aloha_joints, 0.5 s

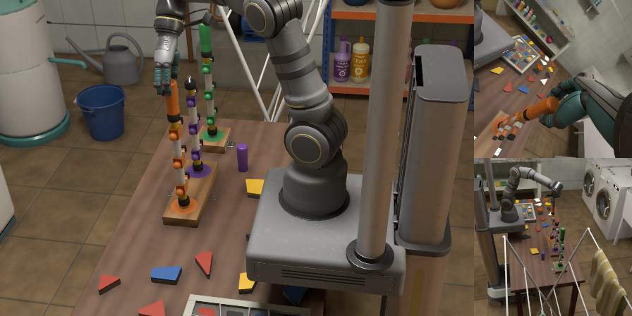R joints 17 15 -22 90 36 97 -124, 392 -127 367, 0 -1 -100, 13 99 -1, 31, tips 13 17 104, 20 61 105, 5 61 105. Torso joints 589. Base. Camera -20 1079 1069, 18 -79 -58, -98 -19 -4
[0.292, 0.254, -0.380, 1.570, 0.635, 1.688, -2.162, 0.39, 0.013, 0.017, 0.104, 0.020, 0.061, 0.105, 0.005, 0.061, 0.105, 0.589, 0.000, 0.000, 0.000]

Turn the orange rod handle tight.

[0.362, 0.390, -0.227, 1.379, 0.482, 1.901, -2.470, 0.39, 0.012, 0.017, 0.104, 0.020, 0.061, 0.105, 0.005, 0.061, 0.105, 0.589, 0.000, 0.000, 0.000]
